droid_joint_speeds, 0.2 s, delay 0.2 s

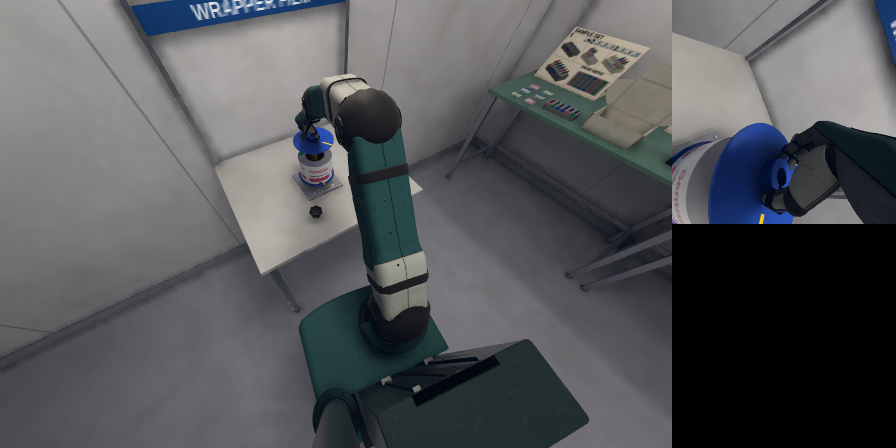R joints 2 36 81 21 -34, 752 -27 251, 16 -34 -93, 91 42 0, 38, tips 16 19 124, 22 73 125, 4 72 125. Torso joints 703. Base. Camera 7 149 782, 52 -19 -83, -34 -94 0

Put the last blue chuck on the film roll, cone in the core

[0.02, 0.13, -0.15, 0.14, 0.33, 0.75, -0.007, -0.011, 0.003, 0.000, 0.006, 0.002, 0.003, 0.004, 0.005, 0.000, 0.000, 0.000, 0.00]
